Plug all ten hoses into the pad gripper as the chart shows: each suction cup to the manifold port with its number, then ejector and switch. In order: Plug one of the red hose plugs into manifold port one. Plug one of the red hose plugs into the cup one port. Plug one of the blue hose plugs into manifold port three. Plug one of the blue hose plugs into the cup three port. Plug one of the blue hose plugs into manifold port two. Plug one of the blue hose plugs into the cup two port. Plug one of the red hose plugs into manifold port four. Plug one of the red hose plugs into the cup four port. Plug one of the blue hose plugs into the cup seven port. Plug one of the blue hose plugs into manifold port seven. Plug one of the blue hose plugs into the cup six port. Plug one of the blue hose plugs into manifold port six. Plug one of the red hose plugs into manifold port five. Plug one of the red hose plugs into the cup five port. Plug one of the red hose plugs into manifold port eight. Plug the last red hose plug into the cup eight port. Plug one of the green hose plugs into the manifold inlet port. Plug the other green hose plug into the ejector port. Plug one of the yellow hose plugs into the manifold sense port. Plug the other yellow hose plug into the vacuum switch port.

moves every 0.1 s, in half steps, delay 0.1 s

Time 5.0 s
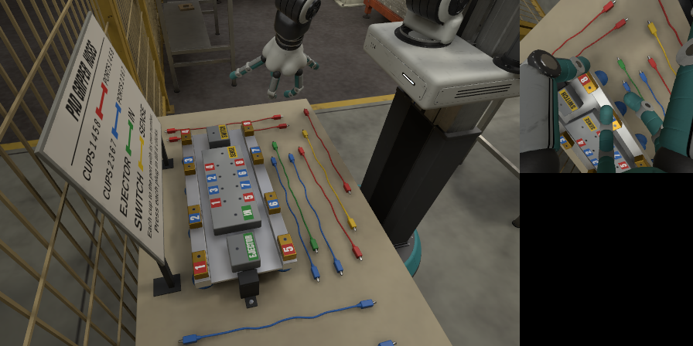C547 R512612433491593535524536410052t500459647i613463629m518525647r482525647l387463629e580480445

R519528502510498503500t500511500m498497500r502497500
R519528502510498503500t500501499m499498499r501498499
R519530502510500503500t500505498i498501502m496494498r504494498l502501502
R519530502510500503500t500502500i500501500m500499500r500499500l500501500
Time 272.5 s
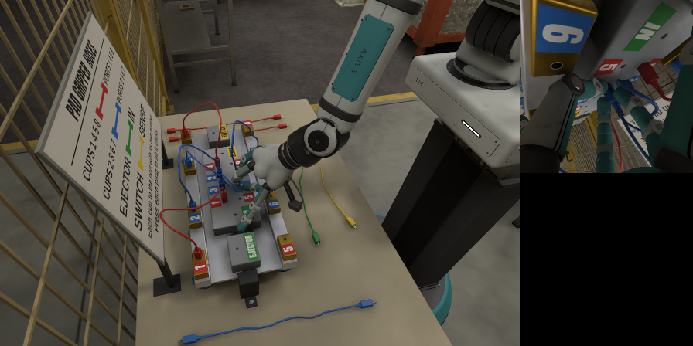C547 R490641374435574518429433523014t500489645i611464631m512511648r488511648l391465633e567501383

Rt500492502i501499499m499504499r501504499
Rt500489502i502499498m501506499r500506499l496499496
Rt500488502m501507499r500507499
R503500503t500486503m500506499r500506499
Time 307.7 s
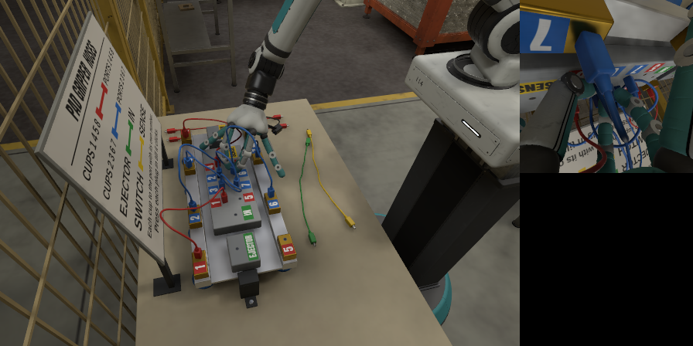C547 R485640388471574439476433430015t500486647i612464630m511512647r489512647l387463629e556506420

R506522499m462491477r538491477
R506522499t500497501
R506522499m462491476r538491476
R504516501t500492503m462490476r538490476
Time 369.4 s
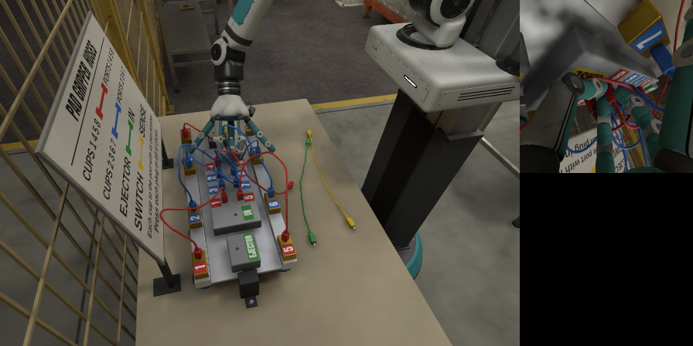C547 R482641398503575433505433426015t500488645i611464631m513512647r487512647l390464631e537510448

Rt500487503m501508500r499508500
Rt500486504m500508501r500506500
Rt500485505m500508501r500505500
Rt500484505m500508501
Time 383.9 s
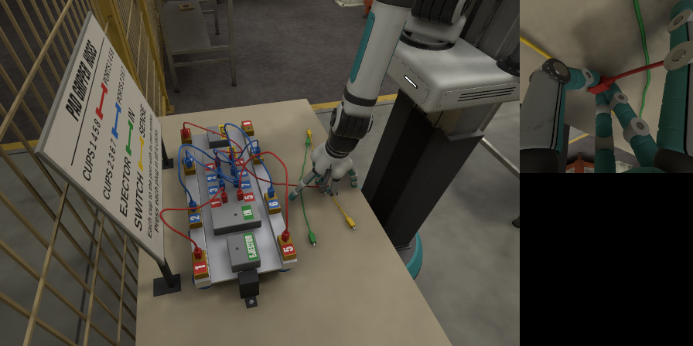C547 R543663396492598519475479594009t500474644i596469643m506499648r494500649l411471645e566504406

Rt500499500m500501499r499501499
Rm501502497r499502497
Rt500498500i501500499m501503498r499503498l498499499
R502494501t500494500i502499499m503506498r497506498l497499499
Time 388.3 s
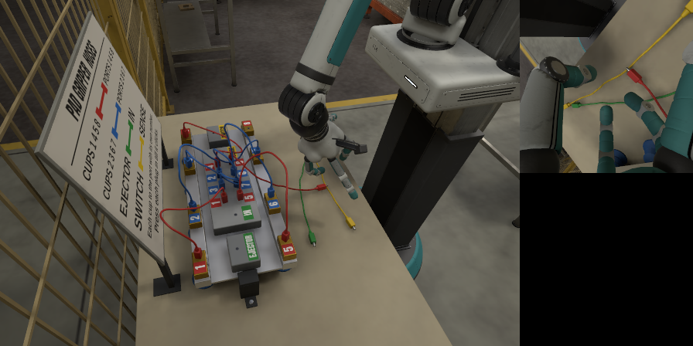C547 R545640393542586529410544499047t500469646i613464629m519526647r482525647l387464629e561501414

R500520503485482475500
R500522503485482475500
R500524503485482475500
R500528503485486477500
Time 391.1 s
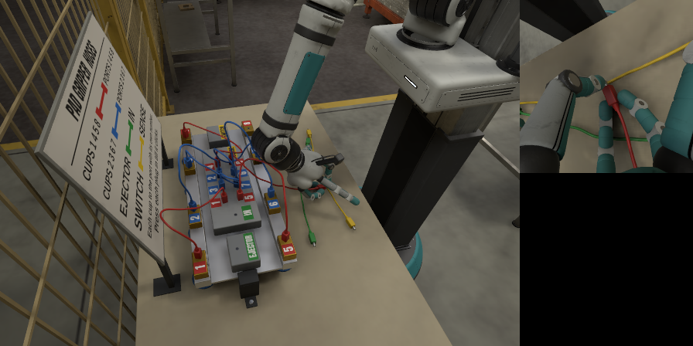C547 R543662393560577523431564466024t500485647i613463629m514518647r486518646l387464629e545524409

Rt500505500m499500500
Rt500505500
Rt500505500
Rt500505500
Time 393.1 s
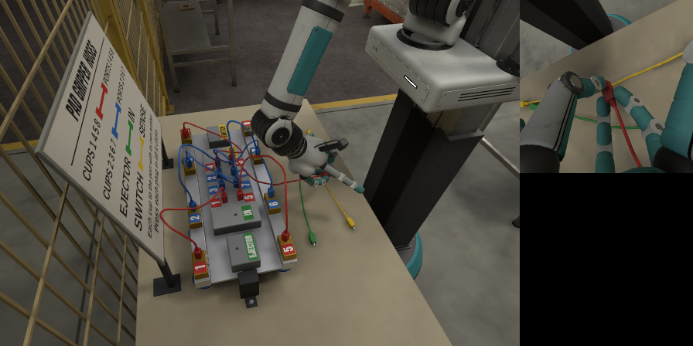C547 R543650393560577523431564466015t500485647i613463629m512510647r488510647l387464629e549516412

Rm485500495
Rm484500494r515501495
Rr515500495
Rm483498494r516500495
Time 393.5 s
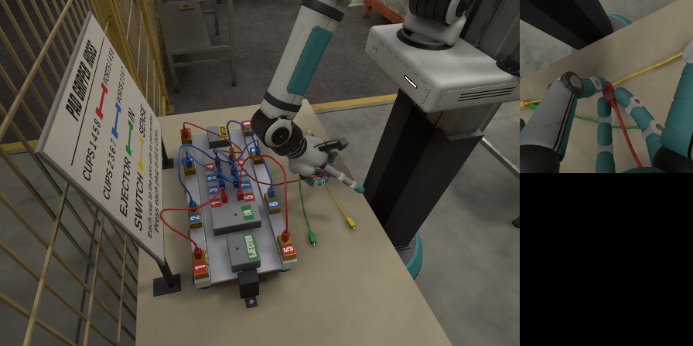C547 R543650393560577523431564466016t500485647i613463629m512513647r488512647l387464629e549516412

Rm483498493r517499494
R500494503497498503500m482497493r518499494
R498488506493496505500
R491474511490494510500m481497492r519498493
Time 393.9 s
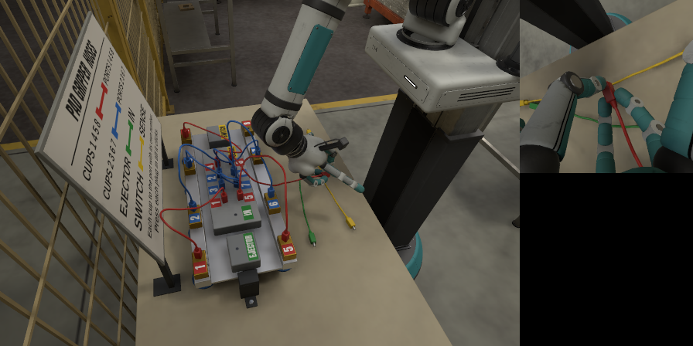C547 R543650393559578523430563465017t500485647i613463629m512513648r488513647l387464629e549515412

R486462517485492516500m481496492
R481450520481488520500m480496492
R480444522478486524500m480496491r520498492
R477444525475484524500m479496491
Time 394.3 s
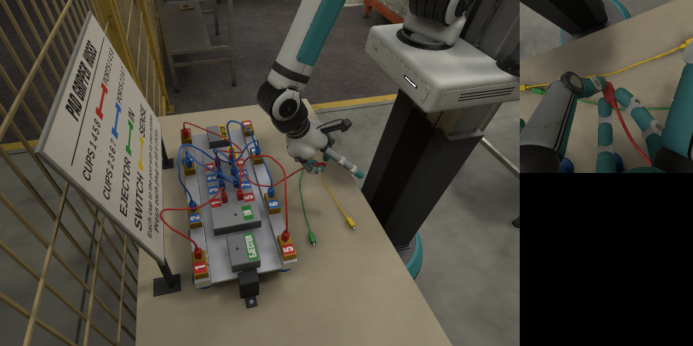C547 R539642396547587517427549453017t500485647i613463629m512513648r488513648l387464629e554504418

R474446525474484525500m479495491r521497492
R470450530474486525500m478495490r522497491
R466456532477486525500
R464462535477484525500m477495490r523497491
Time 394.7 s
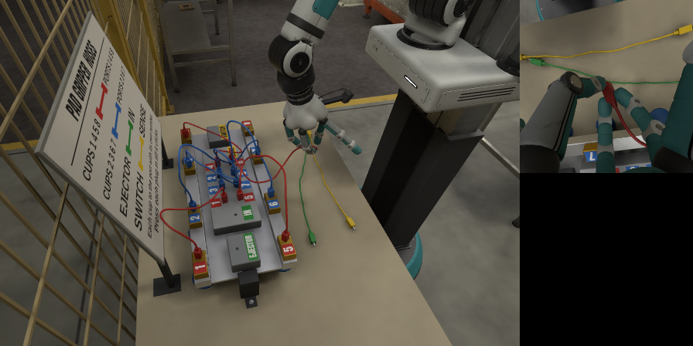C547 R533631402529596504426525438016t500485647i613463629m512513648r489513647l387464629e565490430

R460466537477484525500m477495489r523497490
R460468540475486524500m476495489
R457470540475486524500r524497490
R458474538477486525500m475494488r524496489
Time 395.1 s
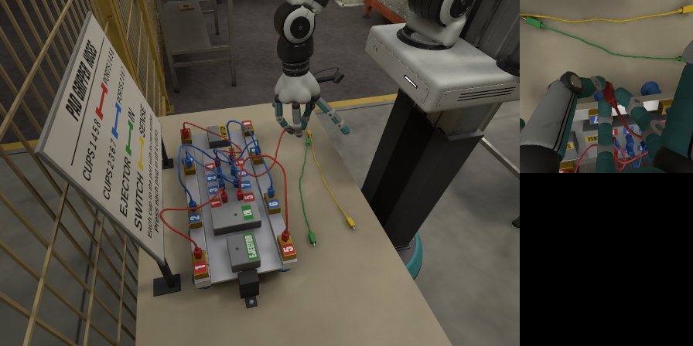C547 R524625409511599489431500428016t500485647i613463629m511513648r489512647l387464629e573483441

R463478537478486524500r525496489
R467482535481488520500
R466488532482488519500m474494487r526496488
R469494529483490517500
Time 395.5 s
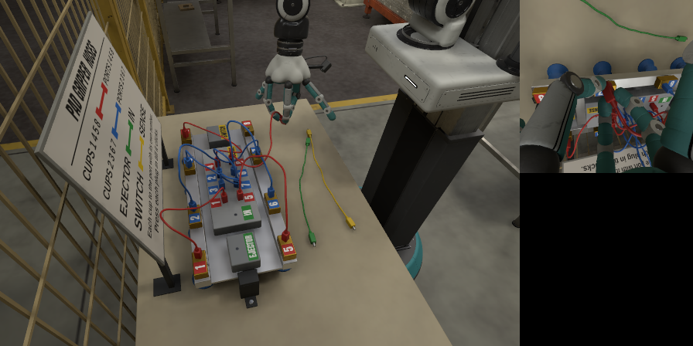C547 R515620416497596474440477423016t500485647i613463629m511512648r489512647l387464629e577480448

R469496529483490517500m473494487r527496488
R470498530483490517500m473494486
R470500530485490516500m472494486
R470500530485490516500r528496487
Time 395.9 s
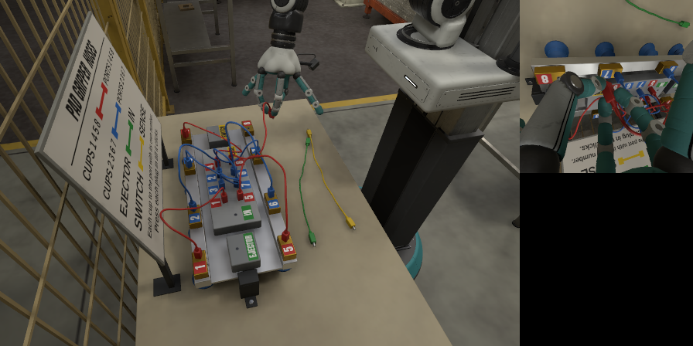C547 R508620421488592462450461423016t500485647i613463629m511512647r489512647l387464629e576480453

R468500530483490517500m472493485
R468502530482488519500m471493485r529495486
R466506532481488520500
R466518532481490520500m470493484
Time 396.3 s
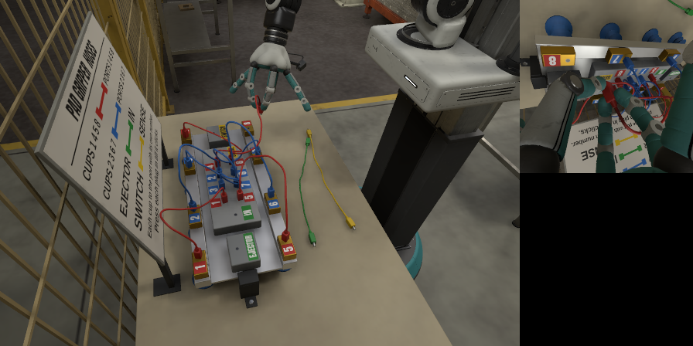C547 R501620427480584449462446425016t500485647i613463629m511512647r489512647l387464629e570482457

R468532530483490517500r530495486
R474544525489492514500r530495485
R483552517492496509500m469493484r531495485
R491546511m469493483r531495484
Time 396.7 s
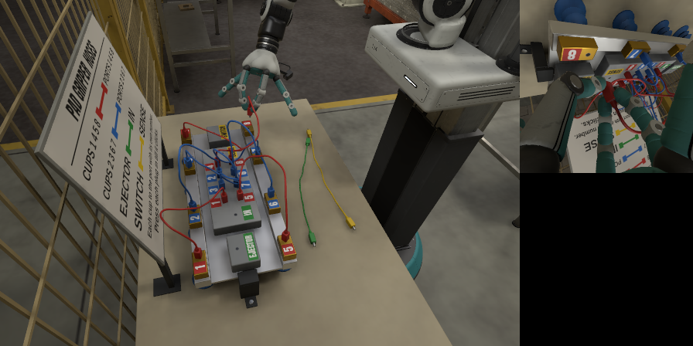C547 R494628432474575440473434429016t500485647i613463629m511512647r489512647l387464629e558489464

R498532506
R500516503m468493482
Rr532495483
R503500500
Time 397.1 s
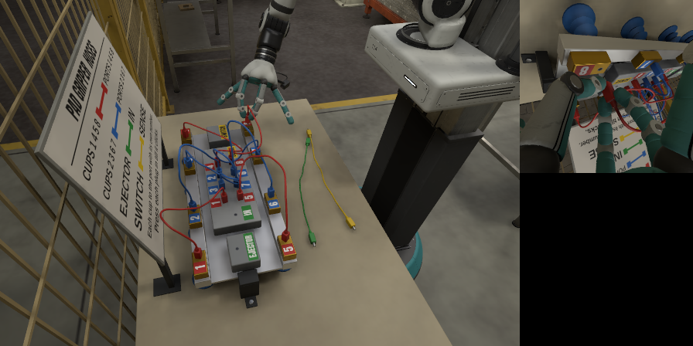C547 R493634433474575439474433430016t500485647i613463629m511512647r489512647l387464629e552495466

Rm467493481
Rr533495483
Rm467492481r533495482
Rm466492481r534495482
R503504503m466492480
R503510503r534495481
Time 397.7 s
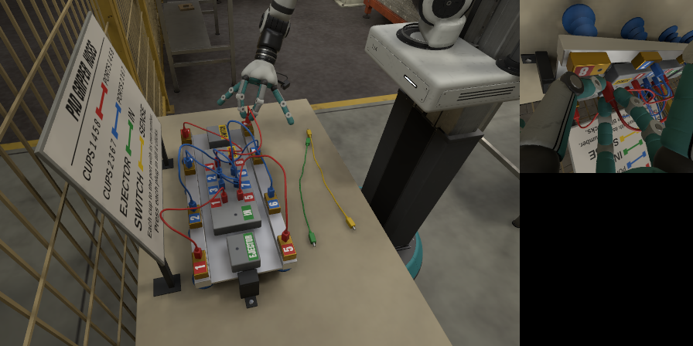C547 R493634433474575439474434430015t500485647i613463629m511512647r489512647l387464629e551495466

R502512501r535495481
R503510500m465492479
R503510500r535495481
R502510501r536495480
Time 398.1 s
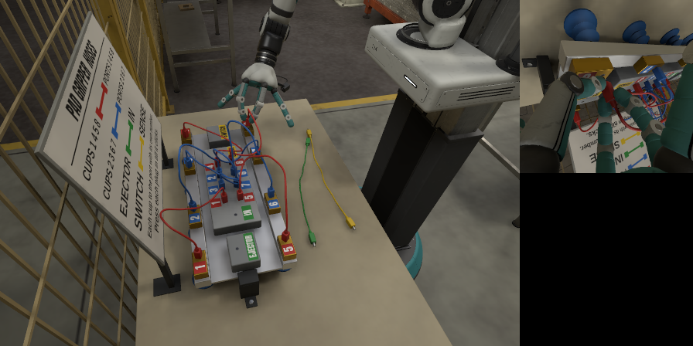C547 R493637433474575439474434430015t500485647i613463629m511512647r489511647l387464629e550497466

R502510501m464492478
R503510503
hold
Rm463492477r537495479
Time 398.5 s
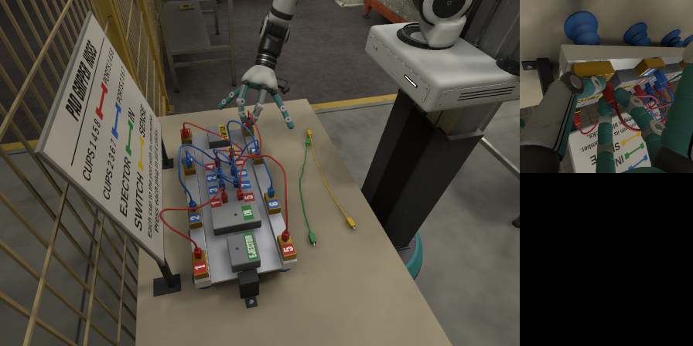C547 R493638433473574439474433430015t500485647i613463629m511512647r489512647l387464629e548498466

hold
hold
R503508500r537494479
R501512498
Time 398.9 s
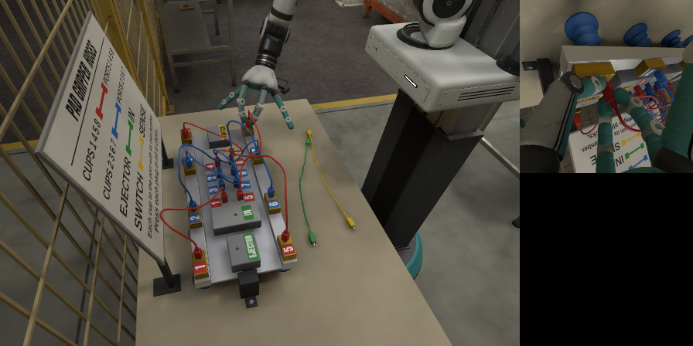C547 R493638433473574439474433430015t500485647i613463629m511512647r489512647l387464629e548498466

R503516497
R504520498m462491476r537494478
R504520498r537493478
R503516500
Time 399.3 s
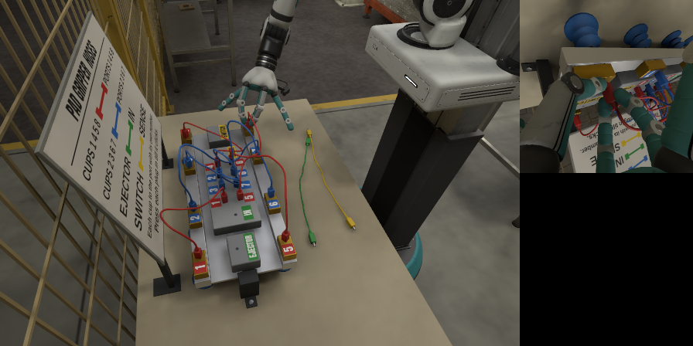C547 R493640433473574438474433430013t500488645i613463629m511512647r489512647l387464629e547499466

R504514501t500495502m462490476
Rt500494503
R504506501t500493503r538492478
R502500501t500492504
R503500500t500492503r538492477
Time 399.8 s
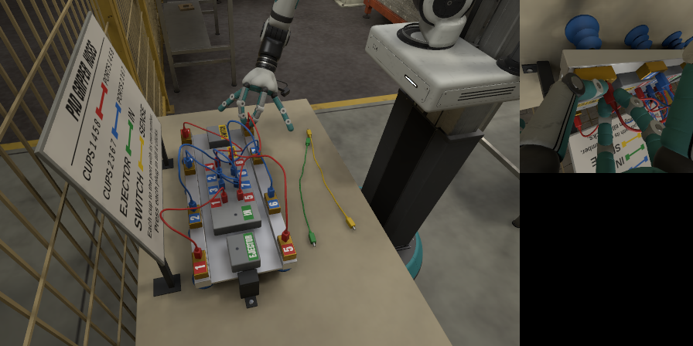C547 R493640433473574438474433431013t500489645i613463629m511512647r489512647l387464629e547499467

R502500501t500492503m462490475r538492477
Rt500492503
Rt500492504m462490476
Rt500496503m477496489r524497490
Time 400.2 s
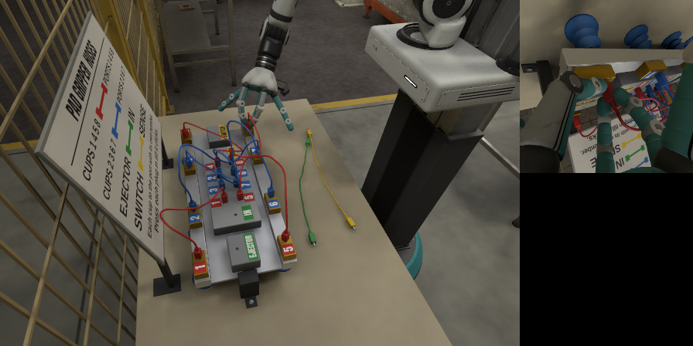C547 R493640433474575439474433430013t500488645i613463629m511511647r488511647l387464629e548499466

Rt500497501i499500501m491499497r509500497l501500501
R500500503t500498501i498501502m496500499r505500499l502500502
Rm497500499r504500499
Ri498501502l502501502
Rt500496501i499500501m497501499r503501499l501500501
Rt500492501i501500499m499504499r501505499l499500499
Rt500490501i502499498m500506499r499507499l498499498
Rt500489503m500506500
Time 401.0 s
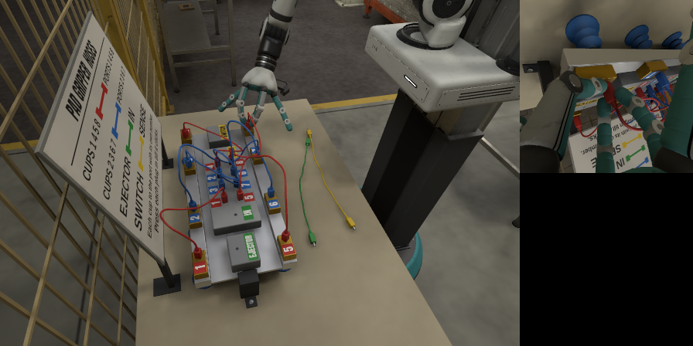C547 R493640433474575439474434430017t500487644i611464631m513513647r487512647l389464631e548499466

Rt500488504m500506500r499506500
Rt500488504m500505500
Rt500487505r500501501
Rt500484505m500503500r499501500
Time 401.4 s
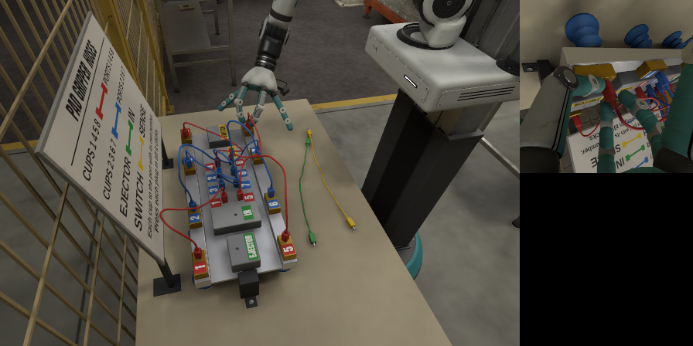C547 R493639433474575439474434430027t500484643i612463629m514519647r486520646l387463629e548498466

R503500503t500481506m501502500r499501500
R503496503t500480506m501500500
R503488503t500480506r499501500
R505480504t500481506
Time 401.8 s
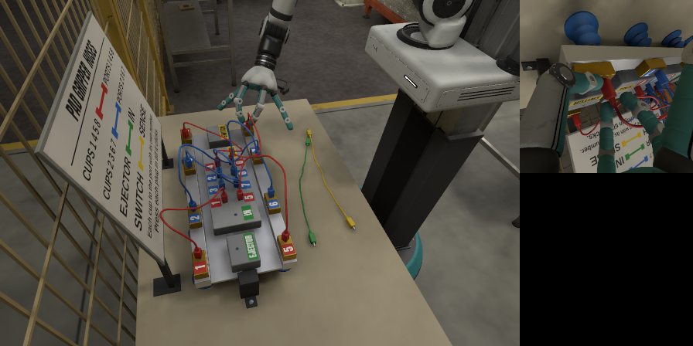C547 R493638433473575439474433430032t500479644i612463629m515522647r485521647l387463629e548498466

R507464508t500484505
R507448513
R508436519t500502500
R510434523t500511497
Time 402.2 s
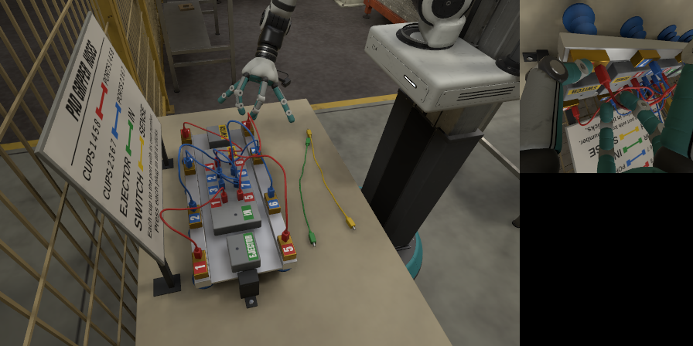C547 R493631434473575439474434430045t500460650i612463629m515521646r485521647l387463629e554493466

R511434524t500513497
R510438523
R506462515
R503486505
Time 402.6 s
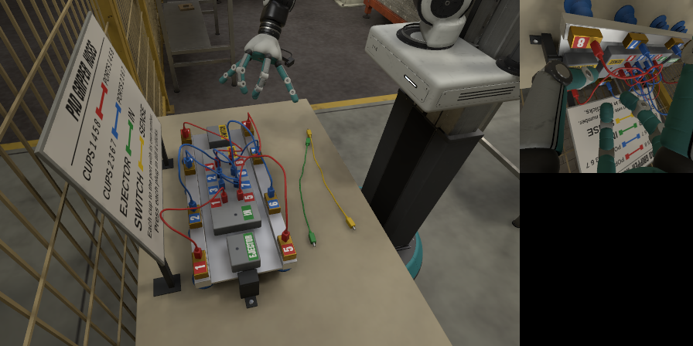C547 R495618439473575439474434430037t500472647i612463629m515521646r485521647l387463629e566485466

R502498501
hold
R502498501
R502488501
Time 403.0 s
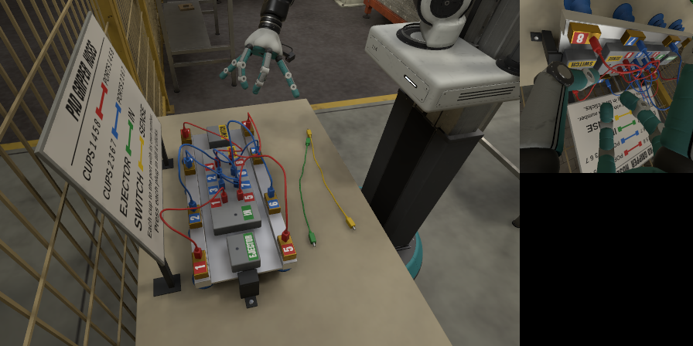C547 R495616440474575439474434430036t500473647i612463629m515521646r485521647l387463629e567484466

R502472501
R503450503
R504432501
R503424500
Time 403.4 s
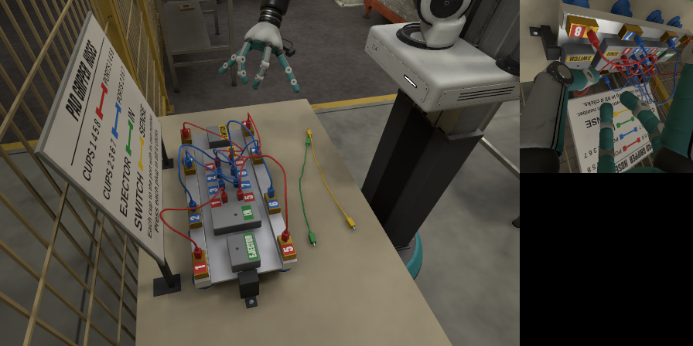C547 R495610440474575439474434430036t500473647i612463629m515521646r485521647l387463629e572482466

R502426501
R502442501
R502462501
R500482500
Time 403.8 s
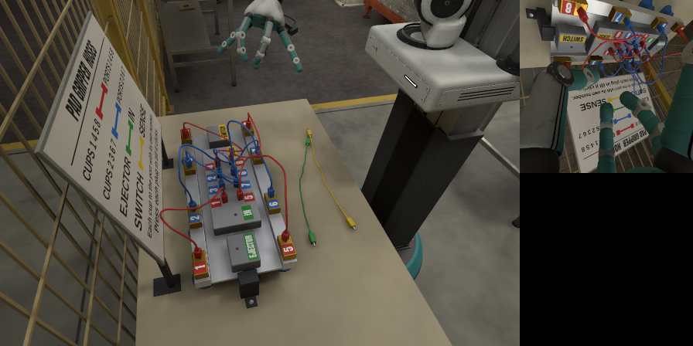C547 R496596440473575439474434430036t500473647i612463629m515521646r485521647l387463629e583477463

hold
hold
hold
hold
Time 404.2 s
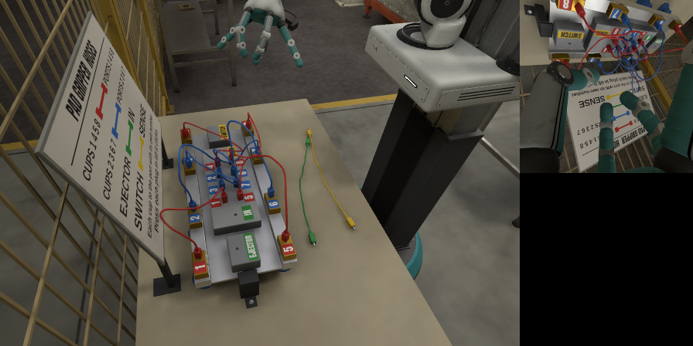C547 R496594439474575439474434430036t500473647i612463629m515521646r485521647l387463629e585477463

B499506500
B498518500
B497530500
B496540500
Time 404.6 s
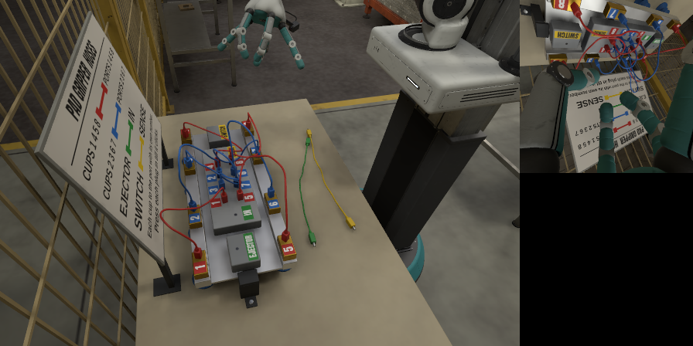C547 R497594436474575439474433430036t500473647i612463629m515521646r485521647l387463629e586477460

B495548500
B495554500
B495555500
B495553500
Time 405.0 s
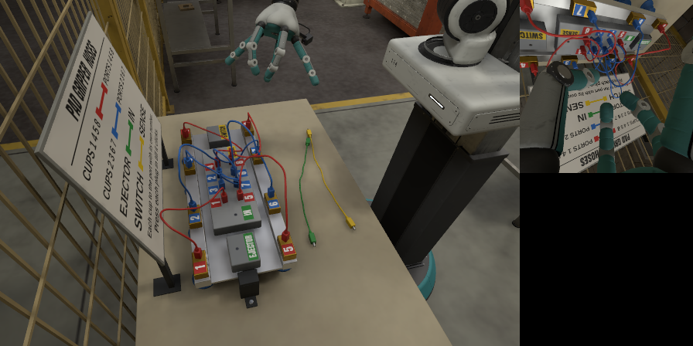C547 R504594415474575439474434430036t500473647i612463629m515521646r485521647l387463629e592477441

B495548500
B495541501
B497530501
B498518500
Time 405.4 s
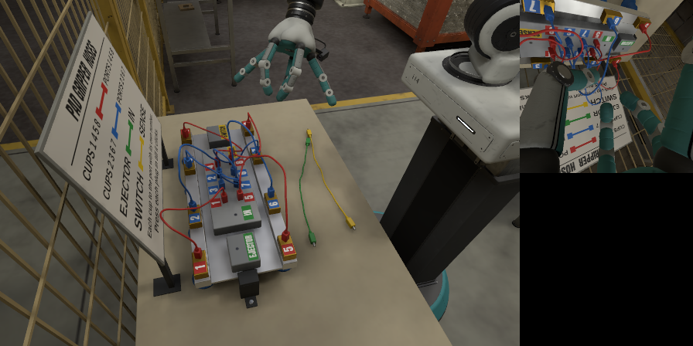C547 R510594396474575439474434430036t500473647i612463629m515521646r485521647l387463629e599477422

hold
hold
hold
hold
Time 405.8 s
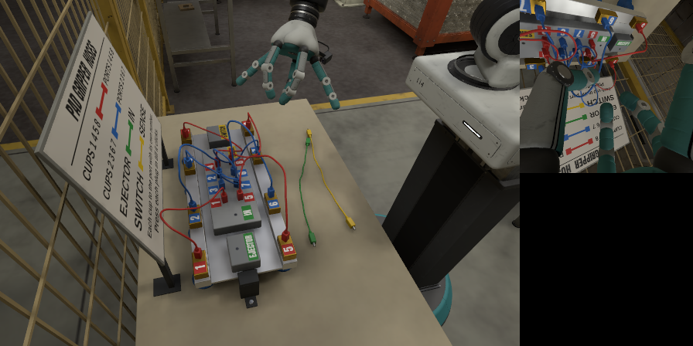C547 R511594395474575439474434430036t500473647i612463629m515521646r485521647l387463629e600477417

hold
hold
hold
hold
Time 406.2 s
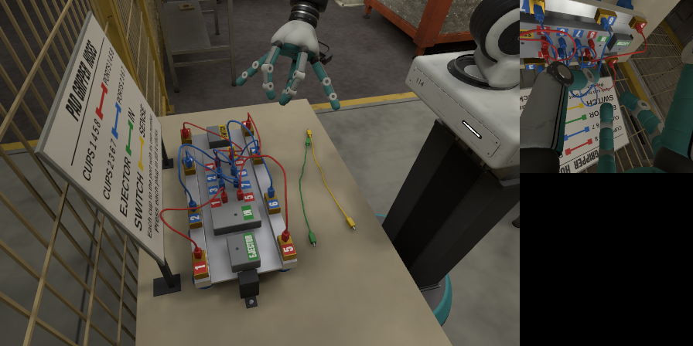C547 R511594394474575439474434430036t500473647i612463629m515521646r485521647l387463629e600477417

R504494495501504498500
R509488486504508495500
R517488473506514492500
R526494459509520489500
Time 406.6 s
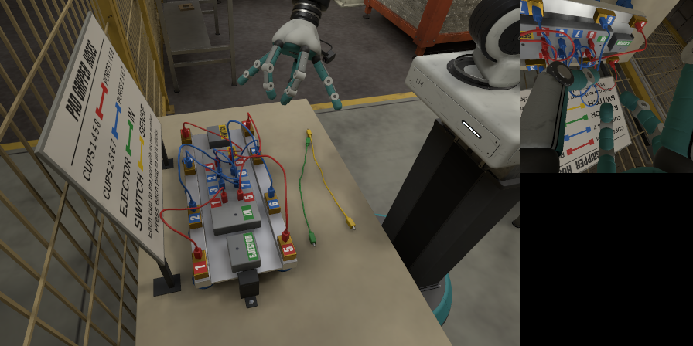C547 R512592392473577442470436430036t500473647i612463629m515521646r485521647l387463629e602476416

R529510451513526484500
R528530450512528482500
R525550453512530482500
R521562458514530483500
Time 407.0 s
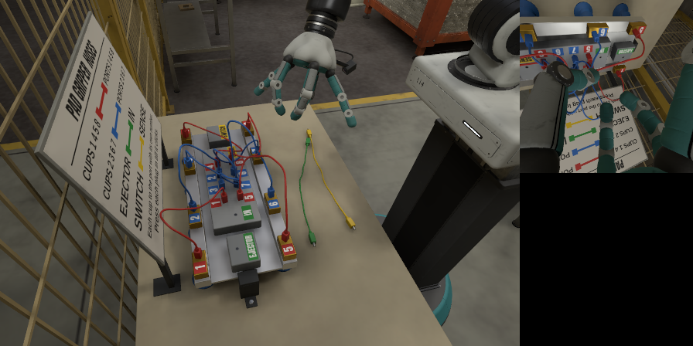C547 R517597382472584454449446433036t500473647i612463629m515521646r485521647l387463629e609475412

R520566462514528483500
R518564465512528482500
R518558468511526483500
R517554470511524486500
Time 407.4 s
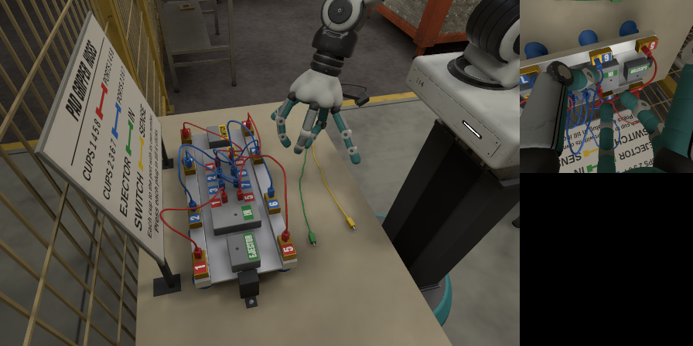C547 R521611374476592468430461441036t500473647i612463629m515521646r485521647l387463629e603476408

R516550474510522488500
R515548476509522489500
R515546476509522489500
R515546476509520486500
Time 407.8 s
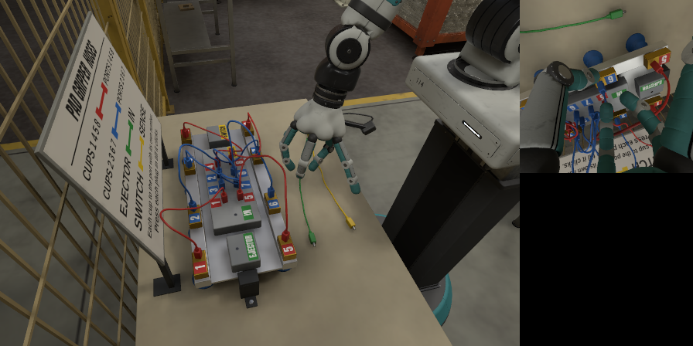C547 R524623368480596479418472451036t500473647i612463629m515521646r485521647l387463629e594480402

R515546476509520486500
R513548474509522486500
R516552471510524488500
R517558470511526486500
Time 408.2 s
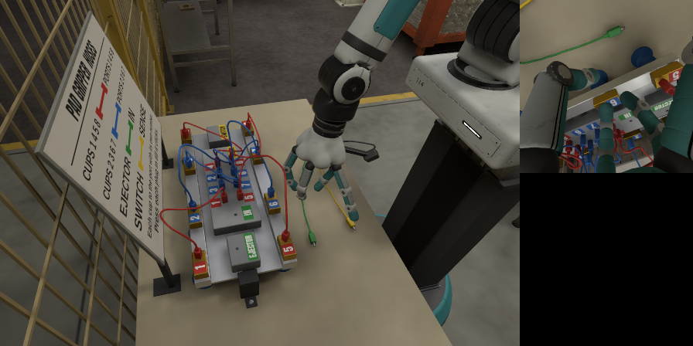C547 R527633362488599488409484463036t500473647i612463629m515521646r485521647l387463629e585485394

R519566467513526484500
R519570467510524485500
R518570471507520488500
R513564477505514494500
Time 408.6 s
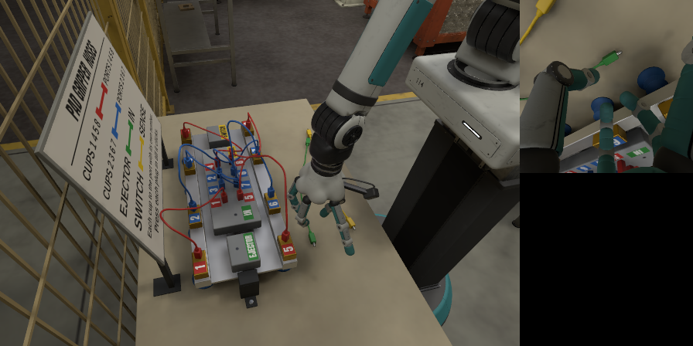C547 R531648355497600498402497479036t500473647i612463629m515521646r485521647l387463629e575494383

R510550488503508497500
R505532497
R502514501
hold
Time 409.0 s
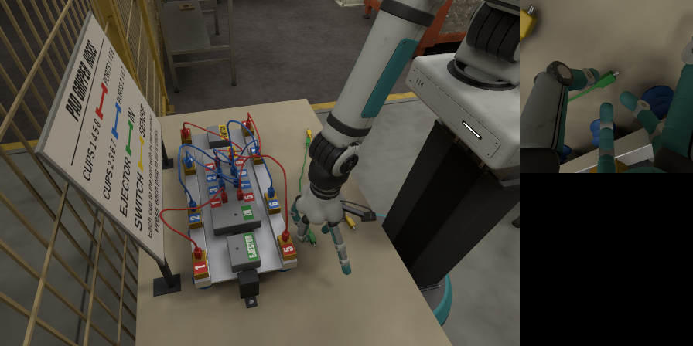C547 R532658352500600500401500484036t500473647i612463629m515521646r485521647l387463629e569503376

R502498501
hold
R502500501
R502512504
R502522504
R502526504498500499500
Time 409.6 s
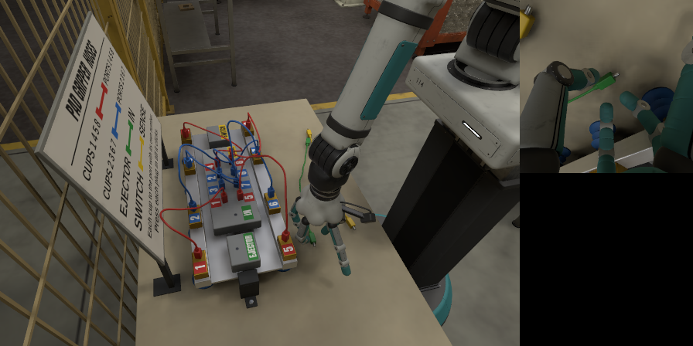C547 R532659352500600500401500484036t500473647i612463629m515521646r485521647l387463629e568504376

R502524501
R502518501
R502508501
hold
